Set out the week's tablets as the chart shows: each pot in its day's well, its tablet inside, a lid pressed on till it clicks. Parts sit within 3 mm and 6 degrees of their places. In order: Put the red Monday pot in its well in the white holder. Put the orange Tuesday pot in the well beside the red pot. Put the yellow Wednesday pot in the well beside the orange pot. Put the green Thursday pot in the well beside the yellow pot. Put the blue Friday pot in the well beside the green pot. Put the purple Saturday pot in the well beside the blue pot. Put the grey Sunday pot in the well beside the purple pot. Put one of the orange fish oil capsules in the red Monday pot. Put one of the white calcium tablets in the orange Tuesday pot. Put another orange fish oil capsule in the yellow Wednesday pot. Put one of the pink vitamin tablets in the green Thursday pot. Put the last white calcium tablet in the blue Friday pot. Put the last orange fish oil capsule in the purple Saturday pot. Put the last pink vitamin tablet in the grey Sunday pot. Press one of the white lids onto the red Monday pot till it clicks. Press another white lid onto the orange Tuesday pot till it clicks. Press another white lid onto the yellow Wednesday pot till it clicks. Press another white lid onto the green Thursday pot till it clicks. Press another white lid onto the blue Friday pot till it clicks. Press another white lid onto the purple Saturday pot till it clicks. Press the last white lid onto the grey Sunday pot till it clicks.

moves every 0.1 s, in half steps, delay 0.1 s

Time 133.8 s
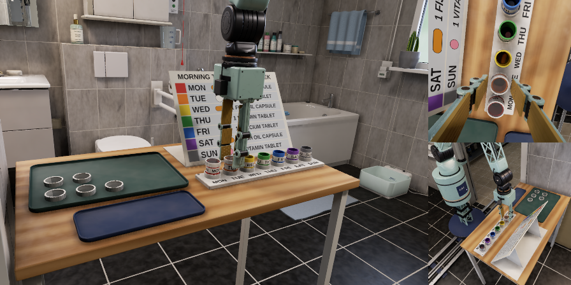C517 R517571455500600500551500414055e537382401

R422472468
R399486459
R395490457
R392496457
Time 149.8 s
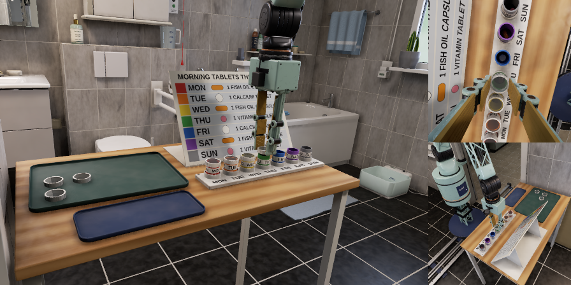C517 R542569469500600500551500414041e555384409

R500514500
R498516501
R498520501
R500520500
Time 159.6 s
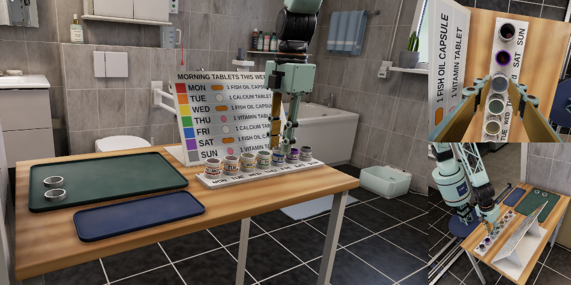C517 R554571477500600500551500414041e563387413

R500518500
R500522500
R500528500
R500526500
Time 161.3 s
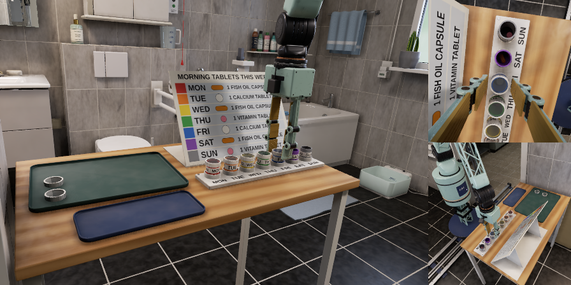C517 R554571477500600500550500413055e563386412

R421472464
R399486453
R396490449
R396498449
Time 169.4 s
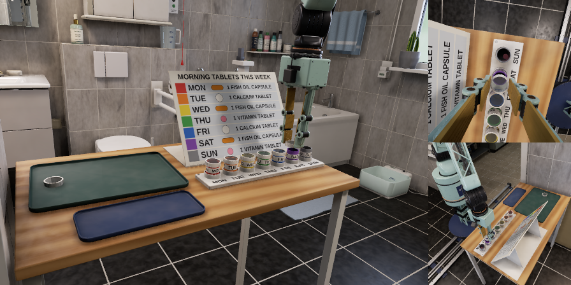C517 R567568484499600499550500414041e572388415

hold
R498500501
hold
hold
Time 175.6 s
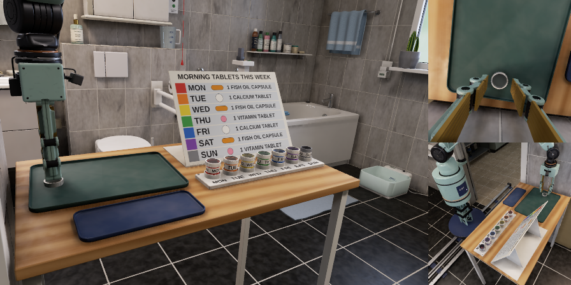C517 R408576427501600500550500414055e472407376

hold
R501512502
R500520500
R500524500
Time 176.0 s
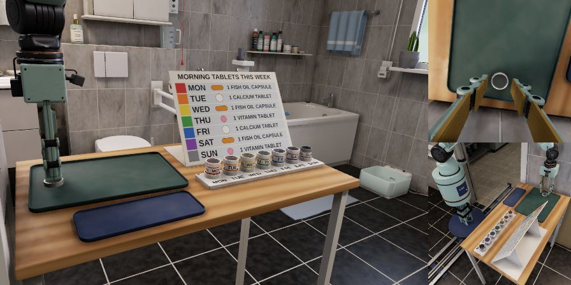C517 R408578427500600500550500414055e471408377

R502520499
R500514500
R500510500
R500504500
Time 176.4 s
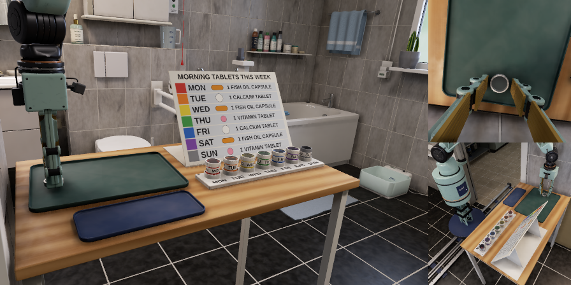C517 R408582427500600500550500414055e470410378

R500502500500500500460
R500502500500500500460
R500500500500500500460
R500500500500500500460
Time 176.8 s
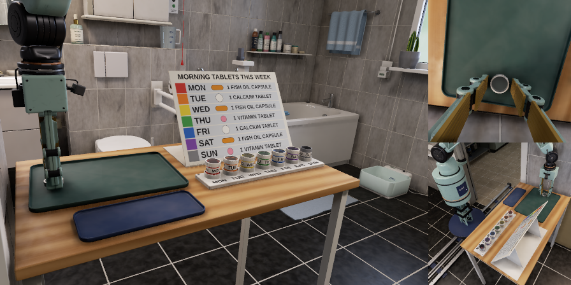C517 R408582427500600500550500414048e470410378

R500500500500500500460
R500500500500500500490
R500496500500500500490
R503480500500500500490
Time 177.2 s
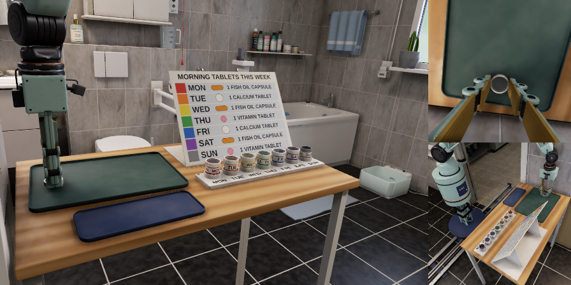C517 R408582427500600500550500414041e470410378

R507460502
R529438510
R553430521
R579442530
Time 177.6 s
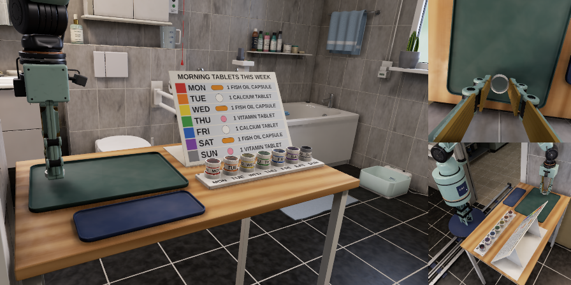C517 R412573428500600501551501414041e477401376

R595460536
R601480538
R604488539
R606496540
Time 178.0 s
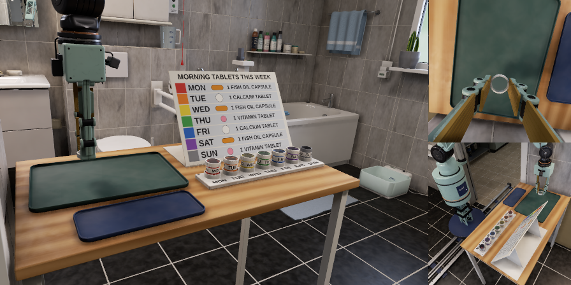C517 R431565436498600500550501414041e491392381

R607498542
R607500542
R607502539
R606500540
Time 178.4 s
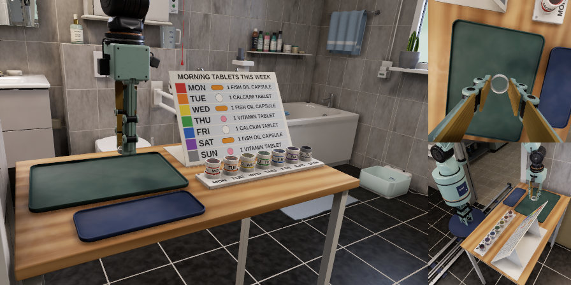C517 R454565444499600500550500414041e504387388

R606498540
R606500540
R606502540
R606502540
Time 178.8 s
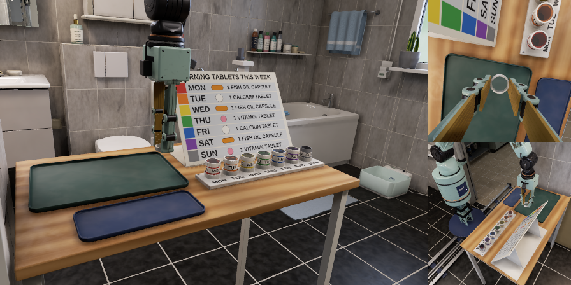C517 R476564453499600500550500414041e517385394

R604500539
R604498539
R606500540
R606500540
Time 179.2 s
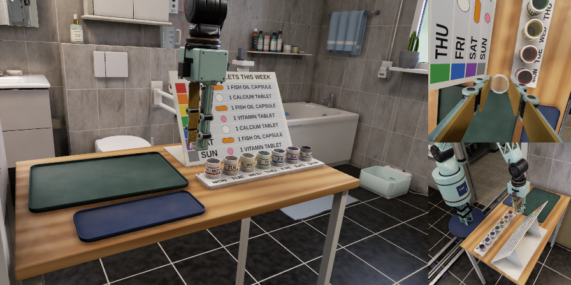C517 R499564461499600500550500414041e531383400

R606500540
R606500540
R606500540
R606500540
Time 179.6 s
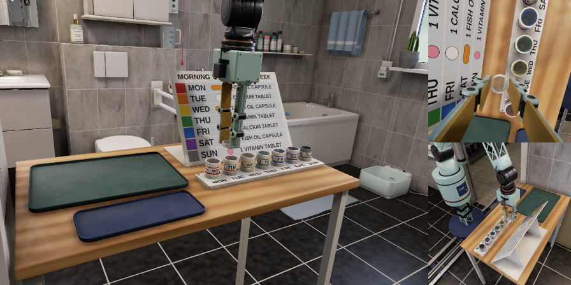C517 R521564469499600499550500414041e545383405

R604500539
R604500539
R604500539
R606500540
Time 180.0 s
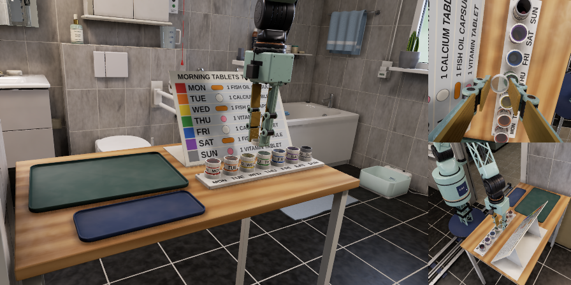C517 R543564478499600499550500414041e559385410

R605502543
R603504540
R599506538
R588510534
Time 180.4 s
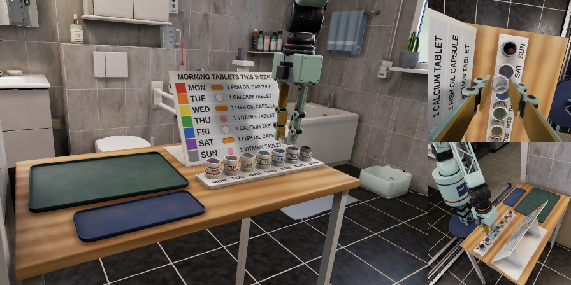C517 R565565486499600499550500414041e573388414

R571512527
R547516516
R525516508
R508512504
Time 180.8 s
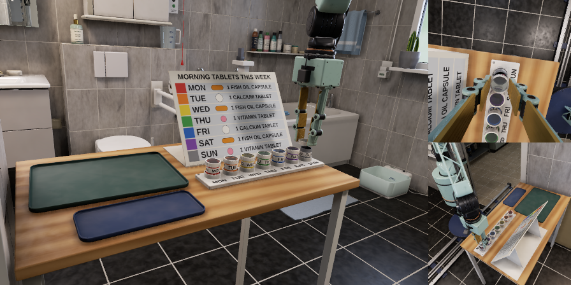C517 R579568491499600499550500414041e580391417

R501504502
hold
hold
R498504501
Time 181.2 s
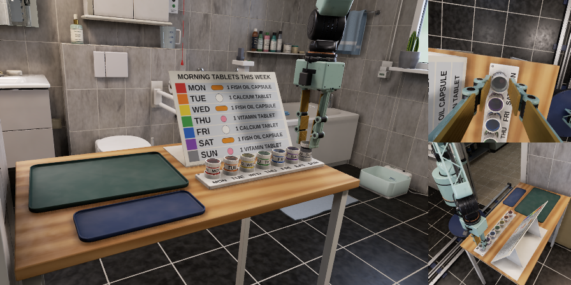C517 R580569491500600500550500414041e579391418

R498510501
R498514501
R500516500
R500518500
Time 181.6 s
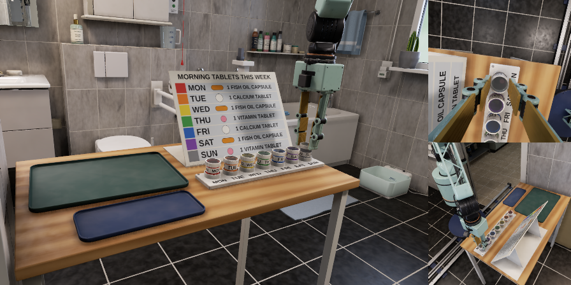C517 R579571491500600500550500414041e579393419

R502520499
R502520499
R500526500
R499528498
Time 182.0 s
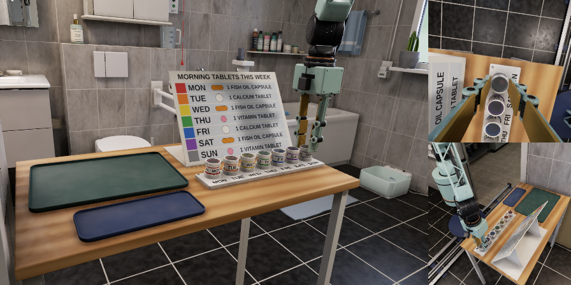C517 R579572492500600500550500414041e579394420

hold
hold
hold
R500510500500500500510
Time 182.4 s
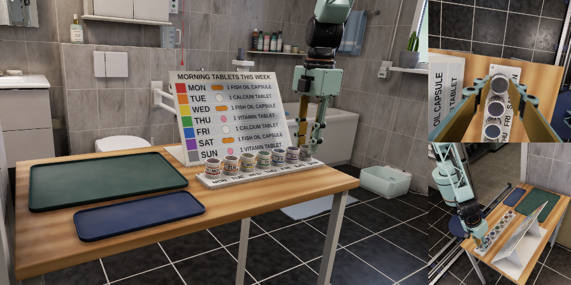C517 R579573492500600500550500414040e579395420

R500502500500500500514
R499500498
hold
hold
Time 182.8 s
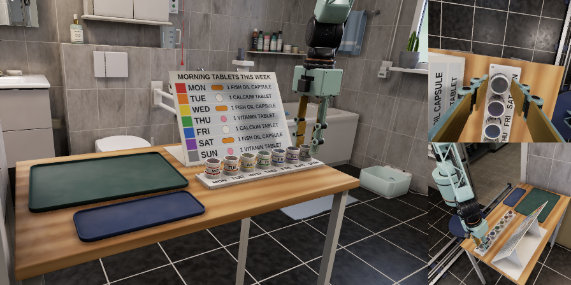C517 R579573491500600500550500414055e579394420

hold
hold
R502480499
R502456499
R503424497
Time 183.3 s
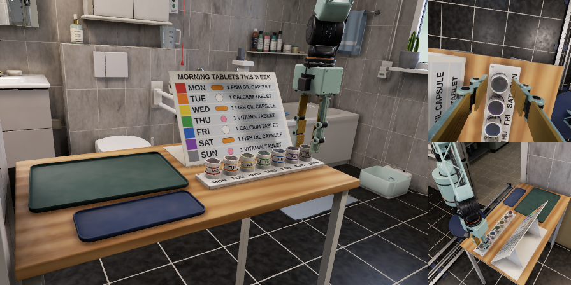C517 R579569491500600501550500414055e579392418

R505406493
R512398477
R522406461
R531434446
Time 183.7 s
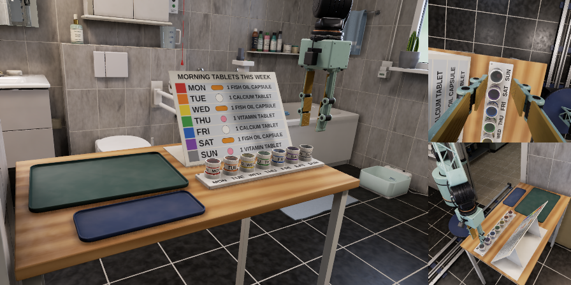C517 R582549487500600502550501414055e581378405

R534460444
R529484453
R520494465
R509500482
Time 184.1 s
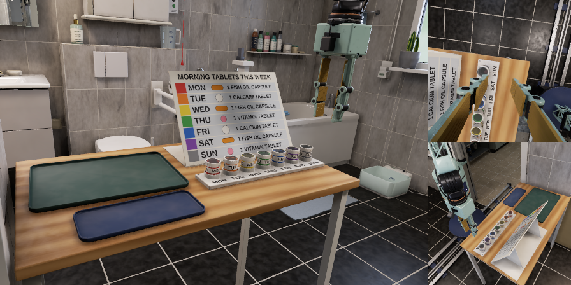C517 R588543477500600502550502414055e584371397

R503500495
hold
R500502500
hold
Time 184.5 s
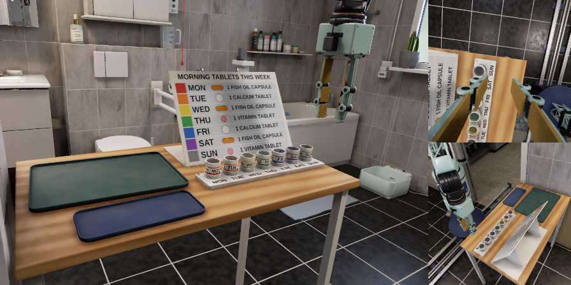C517 R588543476500600501550500414055e585371397

hold
hold
hold
hold
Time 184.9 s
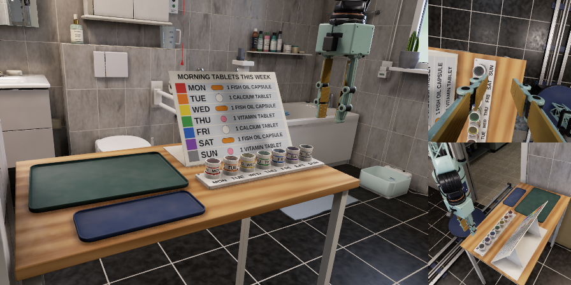C517 R588543476500600500550500414055e584371397

hold
hold
hold
hold
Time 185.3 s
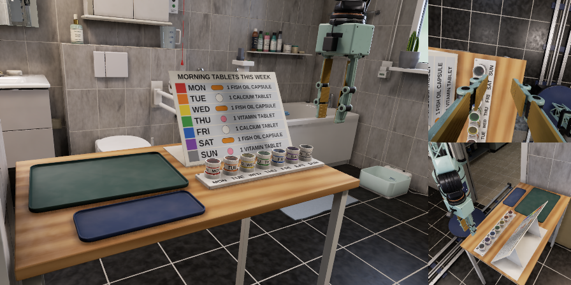C517 R588543476500600500550500414055e584371397

done
